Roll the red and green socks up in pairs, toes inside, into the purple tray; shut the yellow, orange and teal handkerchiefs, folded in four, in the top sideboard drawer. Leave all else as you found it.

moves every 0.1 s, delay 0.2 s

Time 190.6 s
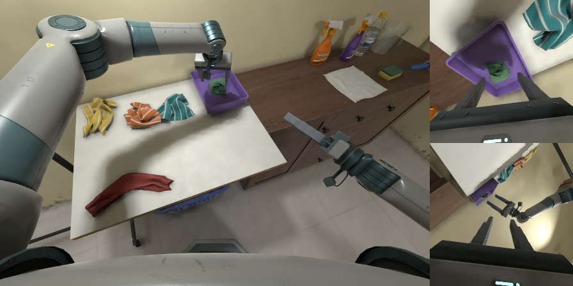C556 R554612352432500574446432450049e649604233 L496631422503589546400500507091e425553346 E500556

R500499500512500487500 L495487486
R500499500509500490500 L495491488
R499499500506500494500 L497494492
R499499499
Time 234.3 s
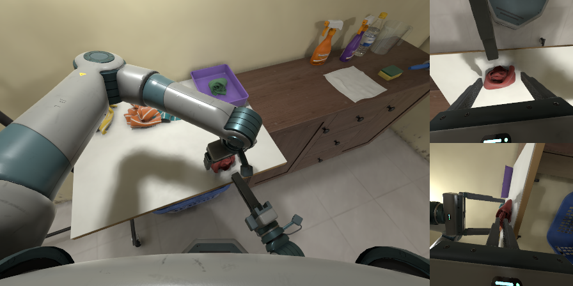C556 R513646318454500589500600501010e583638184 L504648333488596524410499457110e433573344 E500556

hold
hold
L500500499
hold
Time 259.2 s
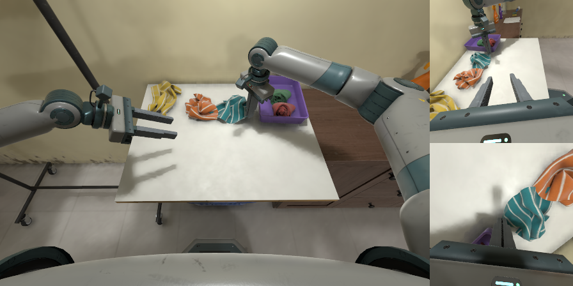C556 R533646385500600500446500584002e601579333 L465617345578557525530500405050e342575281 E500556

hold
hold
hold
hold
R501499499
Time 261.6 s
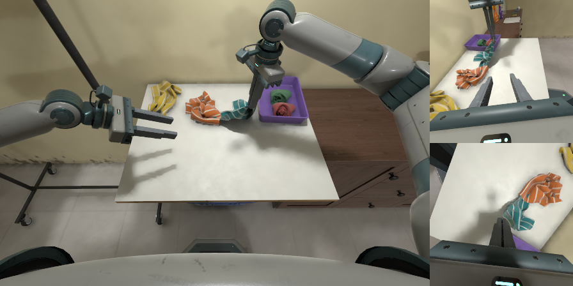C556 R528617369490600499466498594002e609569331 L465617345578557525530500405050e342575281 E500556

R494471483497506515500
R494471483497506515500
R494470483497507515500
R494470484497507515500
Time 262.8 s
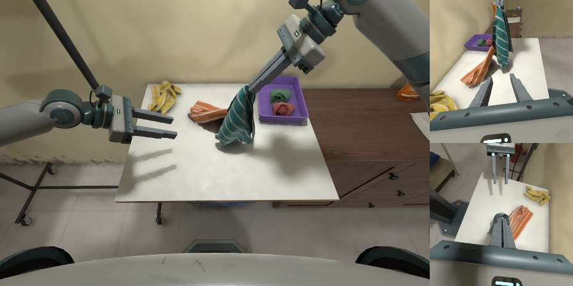C556 R521585354441581499493496600002e627570317 L465617345578557525530500405050e342575281 E500556

R491467487497506515500
R492471489498506512500
R494477491498504510500
R496487495
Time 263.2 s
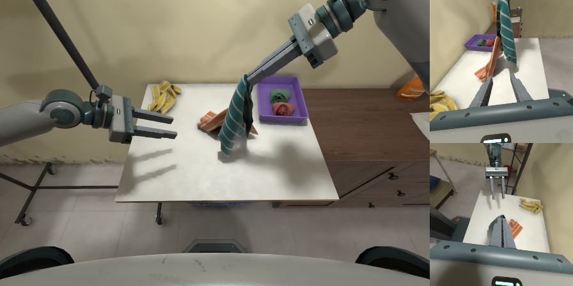C556 R518574350428569501501499600002e631571314 L465617345578557525530500405050e342575281 E500556

R498494497499501503500
hold
hold
hold
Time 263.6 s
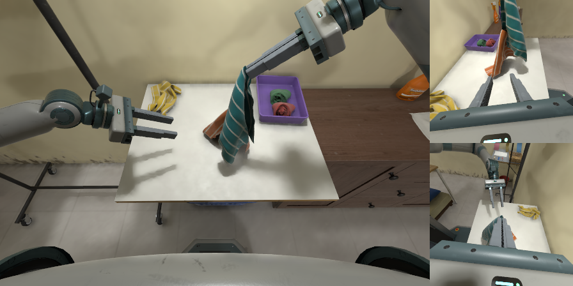C556 R516570348423564503504501600002e632571313 L465617345578557525530500405050e342575281 E500556

hold
hold
hold
hold
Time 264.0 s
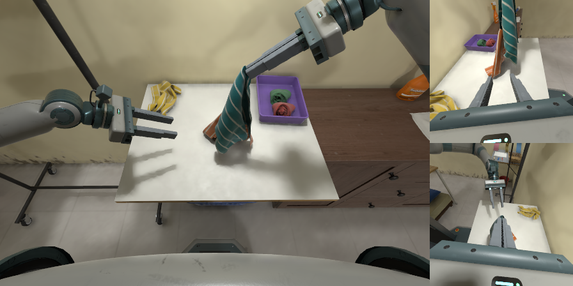C556 R516570348423564503504501600002e632571313 L465617345578557525530500405050e342575281 E500556

hold
hold
hold
hold
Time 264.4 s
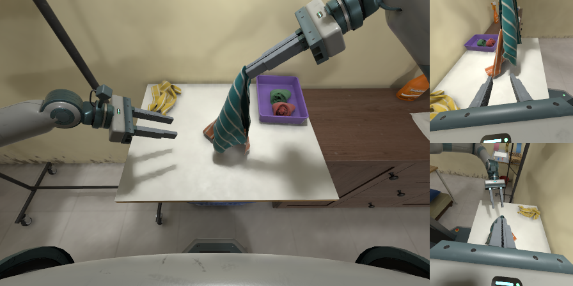C556 R516570348423564503504501600002e632571313 L465617345578557525530500405050e342575281 E500556

hold
hold
hold
hold
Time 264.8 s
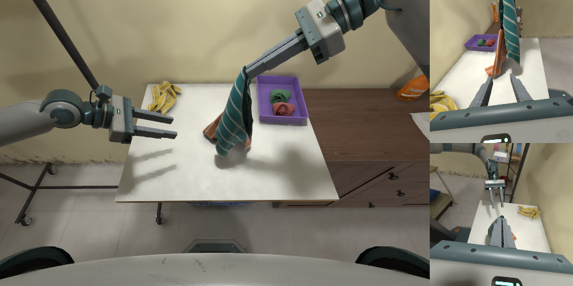C556 R516570348423564503504501600002e632571313 L465617345578557525530500405050e342575281 E500556

hold
hold
hold
hold
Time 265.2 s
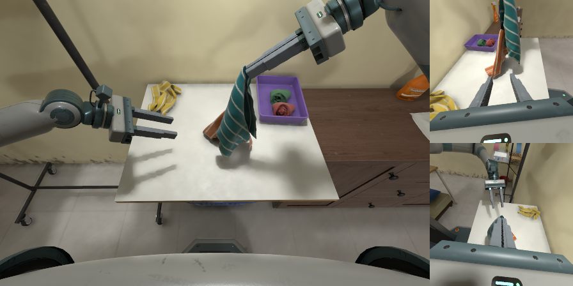C556 R516570348423564503504501600002e632571313 L465617345578557525530500405050e342575281 E500556

hold
hold
hold
hold
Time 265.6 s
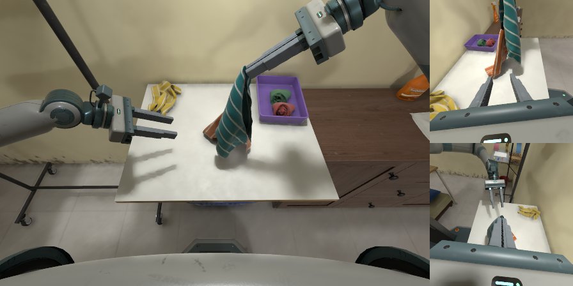C556 R516570348423564503504501600002e632571313 L465617345578557525530500405050e342575281 E500556

hold
hold
hold
hold
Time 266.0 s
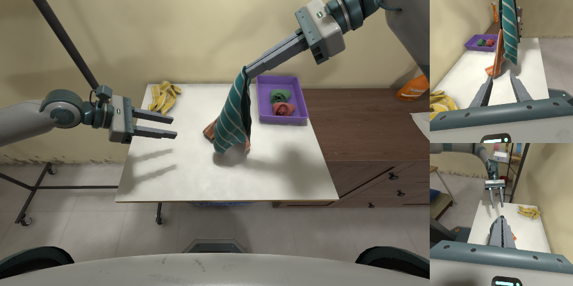C556 R516570348423564503504501600002e632571313 L465617345578557525530500405050e342575281 E500556

hold
hold
hold
hold
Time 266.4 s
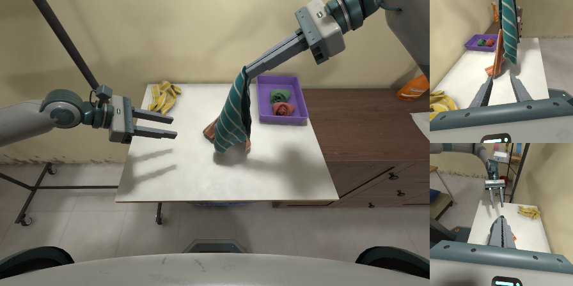C556 R516570348423564503504501600002e632571313 L465617345578557525530500405050e342575281 E500556

hold
hold
hold
hold
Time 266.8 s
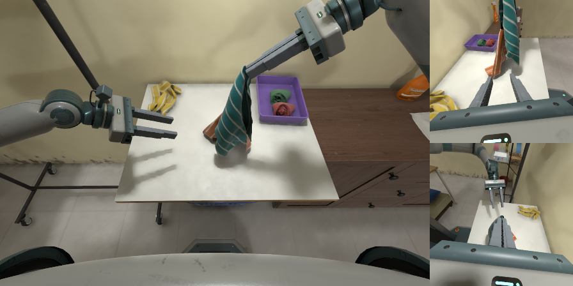C556 R516570348423564503504501600002e632571313 L465617345578557525530500405050e342575281 E500556

hold
hold
hold
L505500502500501500500
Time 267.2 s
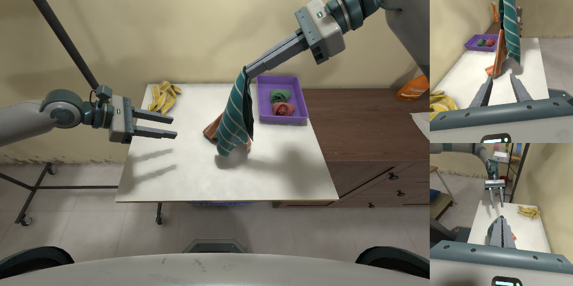C556 R516570348423564503504501600002e632571313 L465617345578557525530500405050e342575281 E500556

L510501506500502501503
L517503510500503501500
L522504514500503502500
L525506515500504502500
L526507515500504502505
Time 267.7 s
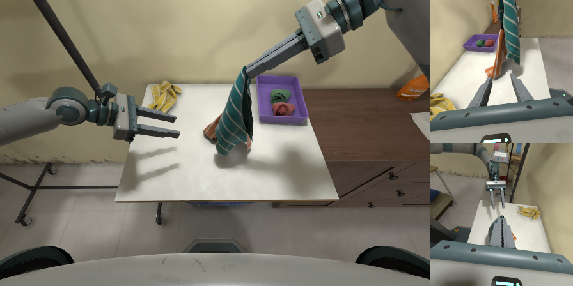C556 R516570348423564503504501600002e632571313 L469618348578558523528500404053e346578288 E500556

L527509513499504502500
L527510512499504502503
L527511511500504502500
L527512510500504502500
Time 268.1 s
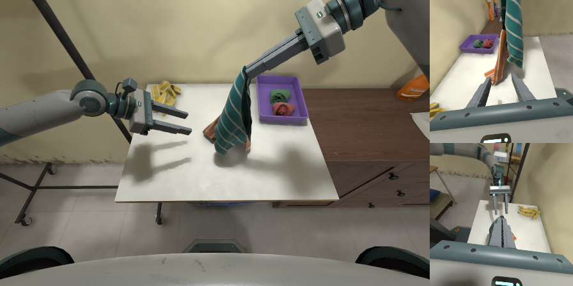C556 R516570348423564503504501600002e632571313 L478621353578560518523500403061e354582298 E500556

L527513508500504501500
L527514507500503501500
L527516506
L526517505500500500503
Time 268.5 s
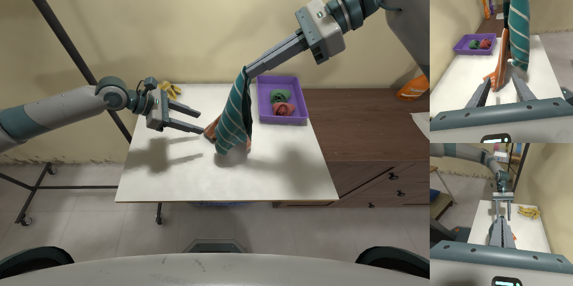C556 R516570348423564503504501600002e632571313 L489626357578561513517500401061e362587306 E500556

L525518504e521512514
L523519502501500500496
L519517501
L515513500
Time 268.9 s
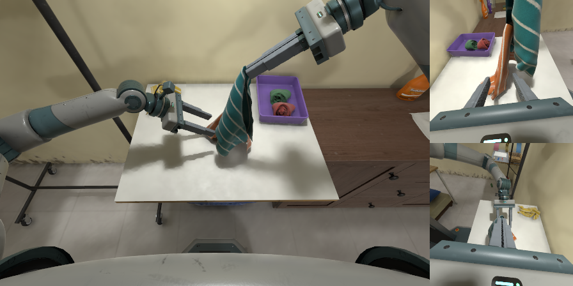C556 R516570348423564503504501600002e632571312 L497632359578561513517499401064e369591311 E500556

L509507500
hold
hold
hold
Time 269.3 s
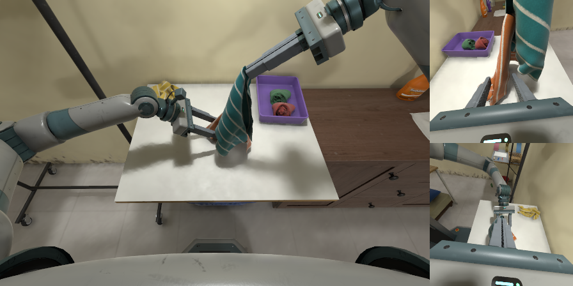C556 R516570348423564503504501600002e632571312 L502636359578562513517500401060e373594313 E500556

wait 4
L499499499
hold
L499499499
hold
hold
L500499499500500500460
L500499499500500500460
L500499499500500500460
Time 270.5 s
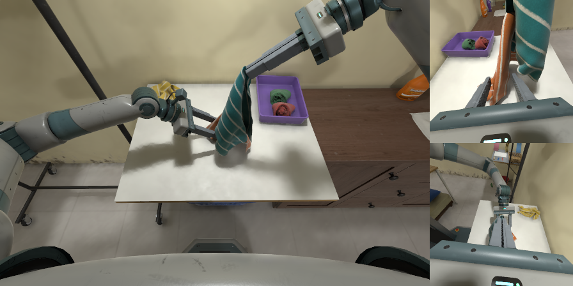C556 R516570348423564503504501600002e632571312 L501636359578562513517500401060e373594313 E500556

L499499499500500500490
L499499499500500500495
hold
hold
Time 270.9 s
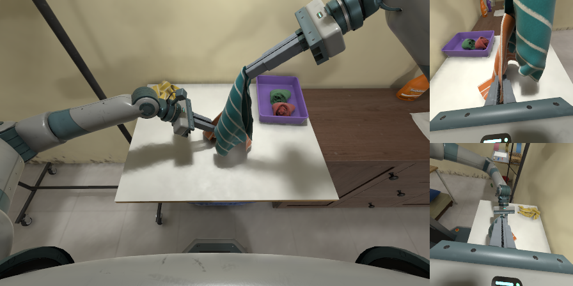C556 R516570348423564503504501600002e632571312 L501636359578562513517500401009e372594313 E500556

hold
hold
hold
L500499498
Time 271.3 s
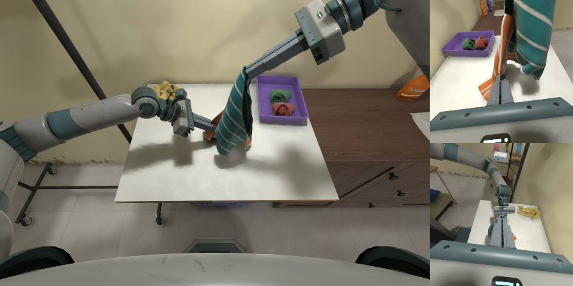C556 R516570348423564503504501600002e632571312 L501636359578562513517500401002e372594313 E500556

hold
hold
L500499499
hold
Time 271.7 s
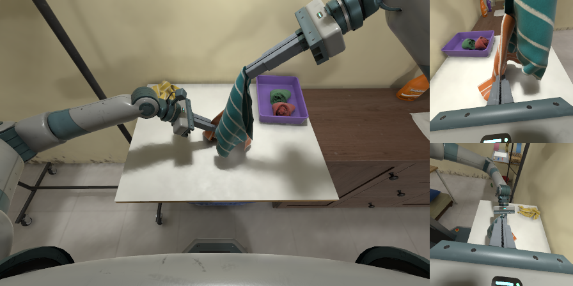C556 R516570348423564503504501600002e632571312 L501636359578562513517500401002e372594313 E500556

hold
L498500500
L497501502
L495502503
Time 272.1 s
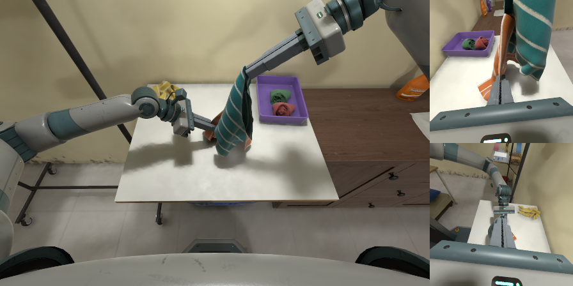C556 R516570348423564503504501600002e632571312 L501636359578562513517500401002e372594313 E500556

L495502503
L494502503
L495502503
L495502504
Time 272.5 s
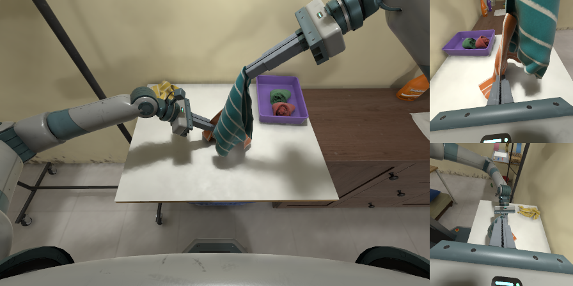C556 R516570348423564503504501600002e632571312 L499637360578562513517500401002e372594312 E500556

L495502503
L495502503
L494502503
L494502504
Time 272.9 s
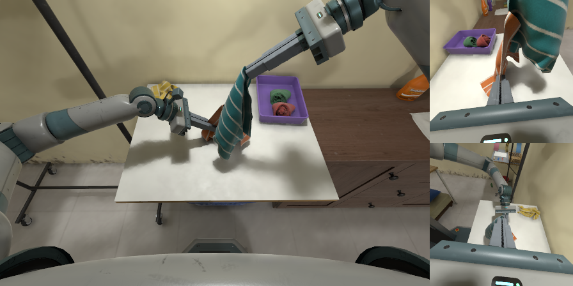C556 R516570348423564503504501600002e632571312 L498638362578562513517500401002e371594311 E500556

L494502504
L495502503
L495502503
L495503503
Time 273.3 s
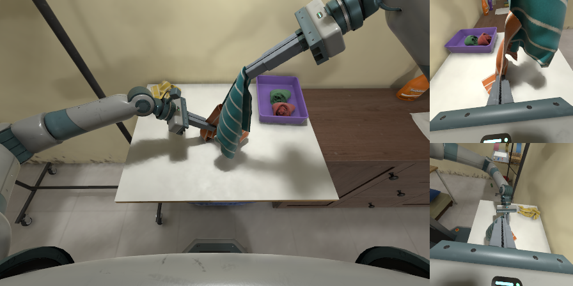C556 R516570348423564503504501600002e632571313 L496639363578561513517500401002e371594311 E500556

R500498499 L494503503
L494503503
L494502503
L495503503
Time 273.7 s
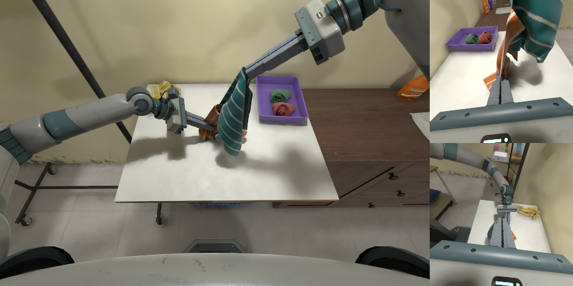C556 R516570348424564503504501600002e632571313 L494640365578561513517500401002e370594310 E500556

L495503503
L495503503
L495503504500499500500
L495503504
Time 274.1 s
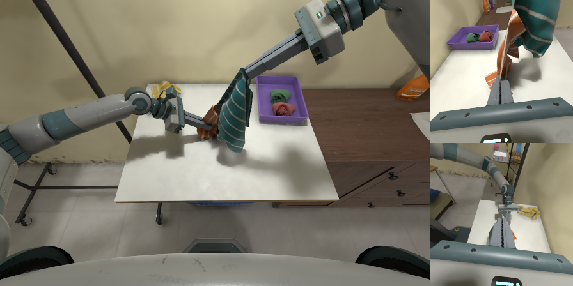C556 R516570348424565503504501600002e631571313 L492641366578561513517500401002e369594310 E500556

R500499499500500500500 L501499498500500500500
hold
hold
hold
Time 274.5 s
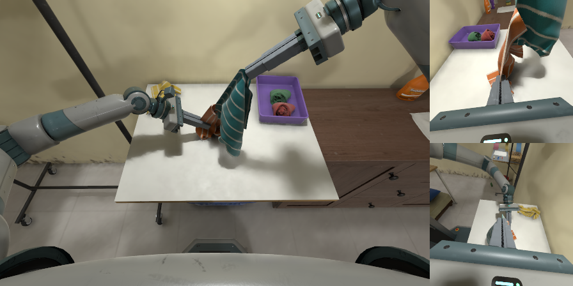C556 R516570348424565503504501600002e631571313 L492641367578561514517500401002e369594310 E500556

hold
hold
hold
hold
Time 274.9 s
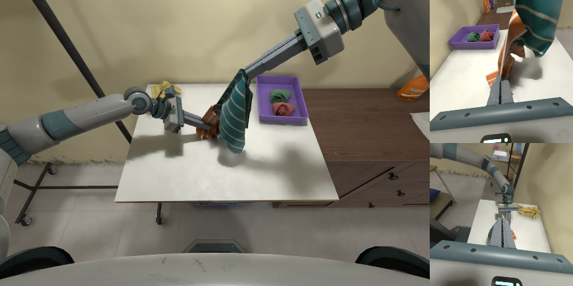C556 R516570348424565503504501600002e631571313 L492641367578561513517500401002e369594310 E500556

hold
hold
hold
hold
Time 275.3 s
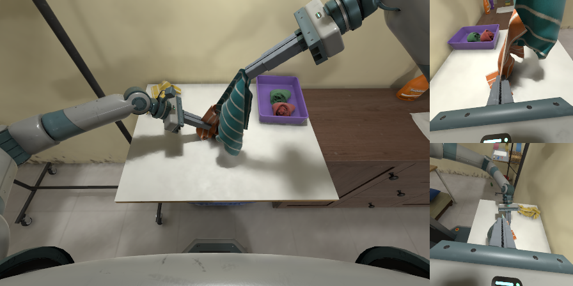C556 R516570348424565503504501600002e631571313 L492641367578561513517500401002e369594310 E500556

hold
hold
hold
hold
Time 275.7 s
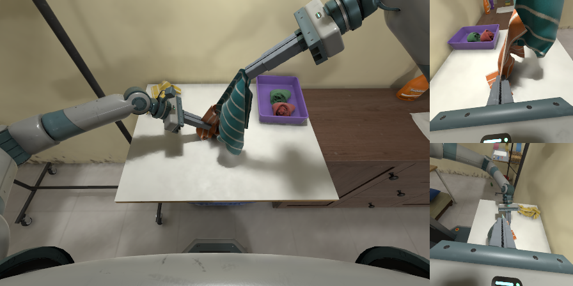C556 R516570348424565503504501600002e631571313 L492641367578561513517500401002e369594310 E500556

hold
hold
hold
hold
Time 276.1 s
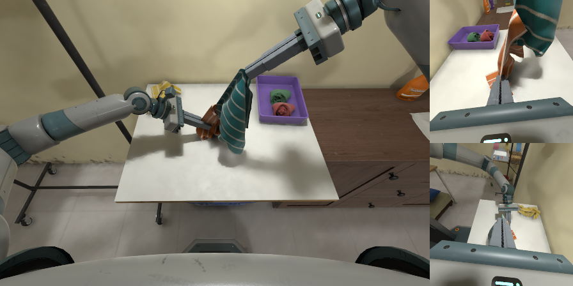C556 R516570348424565503504501600002e631571313 L492641367578561513517500401002e369594310 E500556

hold
hold
hold
hold
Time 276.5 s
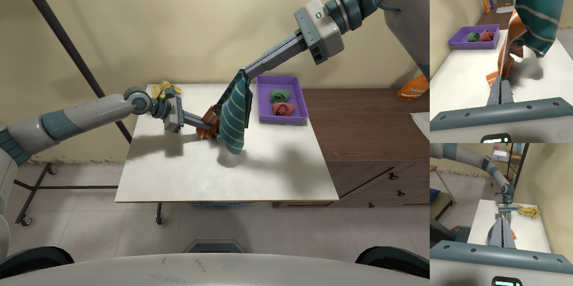C556 R516570348424565503504501600002e631571313 L492641367578561513517500401002e369594310 E500556

hold
hold
hold
hold
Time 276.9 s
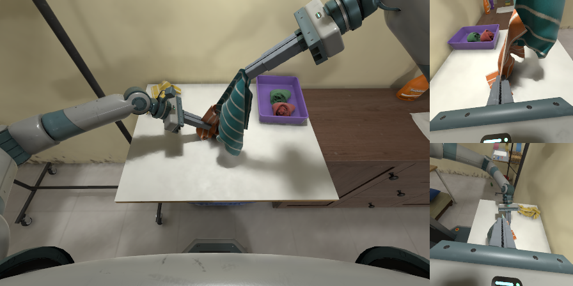C556 R516570348424565503504501600002e631571313 L492641367578561513517500401002e369594310 E500556

hold
L499501499
L499502500
L498502500
L498502500
L497502500
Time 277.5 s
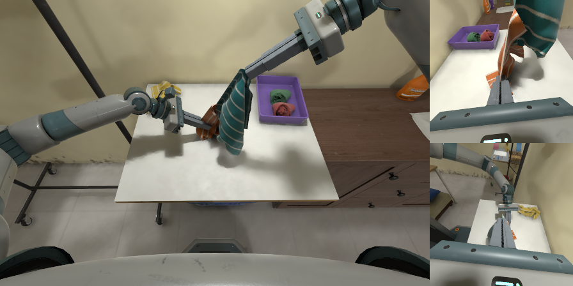C556 R516570348424565503504501600002e631571313 L492642367578561513517500401002e369594310 E500556

L497503500
L497503500500499501500
L498503500
L498503500
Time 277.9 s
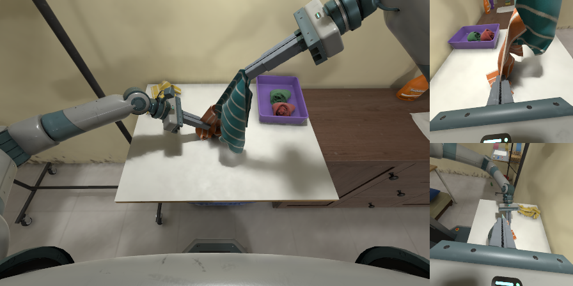C556 R516570348424565503504501600002e631571313 L491642367578561513517500401002e369594309 E500556

L497504500
L497504500499500500500
L497504500
L497504500
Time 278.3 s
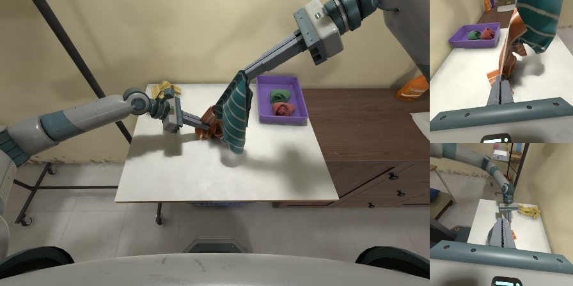C556 R516571348424565503504501600002e631571313 L491643368578562514517501402002e369595309 E500556

L497504501
L496504501
L496504501
L496505500
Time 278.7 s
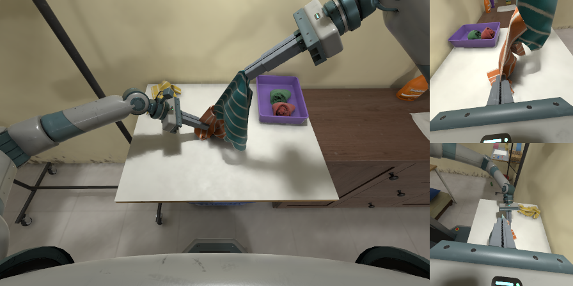C556 R516571348424565503504501600002e631571313 L490643368578561513517500401002e369595309 E500556

L496505500
R500499499500500500500 L500499499500500500500
L501499498
hold
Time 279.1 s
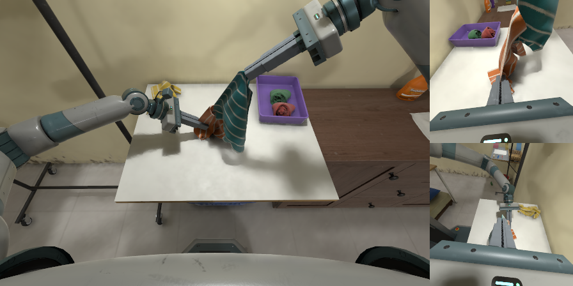C556 R516571348425566503504501600002e631571313 L489644368578561513517500401002e369595309 E500556

hold
hold
hold
hold
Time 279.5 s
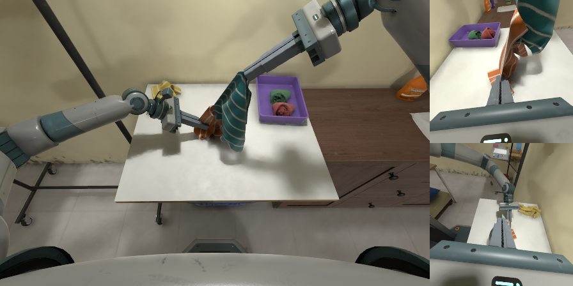C556 R516571348425566503504501600002e631571313 L490643368578561513517500401002e369595309 E500556

hold
hold
hold
hold
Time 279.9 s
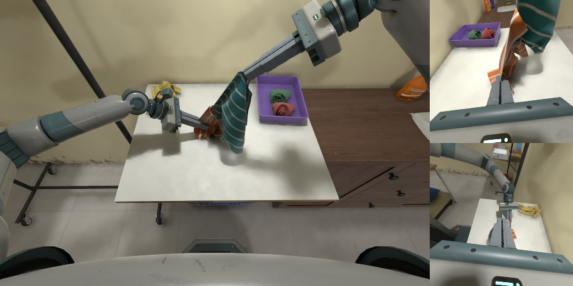C556 R516571348425566503504501600002e631571313 L490643368578561513517500401002e369595309 E500556

hold
hold
hold
hold
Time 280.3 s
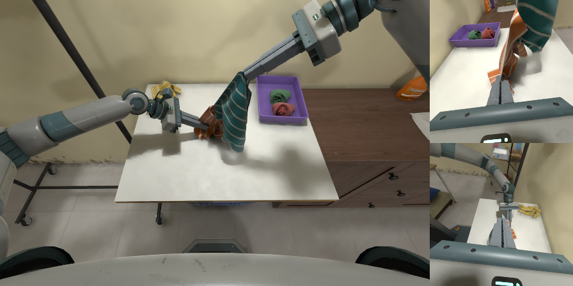C556 R516571348425566503504501600002e631571313 L490643368578561513517500401002e369595309 E500556

hold
hold
hold
hold
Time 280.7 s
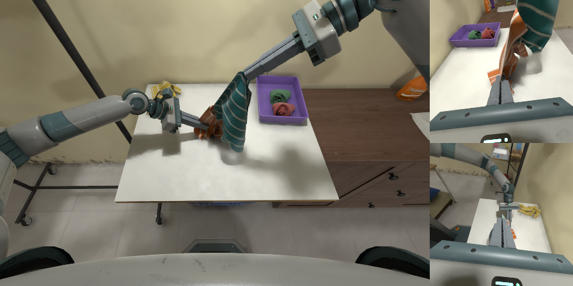C556 R516571348425566503504501600002e631571313 L490643368578561513517500401002e369595309 E500556

hold
hold
hold
L500502499
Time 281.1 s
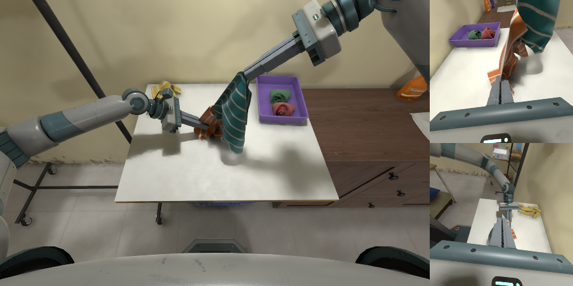C556 R516571348425566503504501600002e631571313 L490643368578561513517500401002e369595309 E500556

R501495498 L500502498500500501500
R502494497
R502493497
R503492497
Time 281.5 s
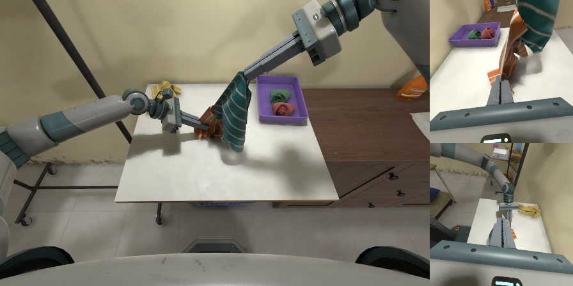C556 R516571348425566503504501600002e631571313 L490643368578561513517500401002e369595309 E500556

R503492497
R503491497
R503491497501500502500
R503490497
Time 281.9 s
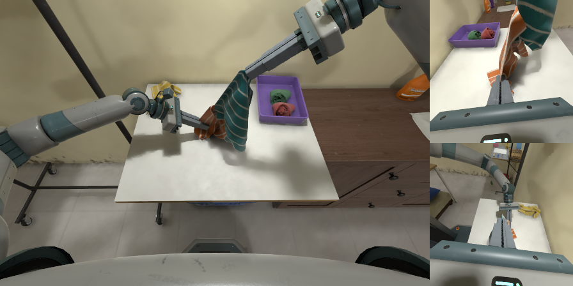C556 R517570348425566503505501600002e631570313 L490643368578561513517500401002e369595309 E500556

R503490497
R503492497
R503492498500499501500
R503491498
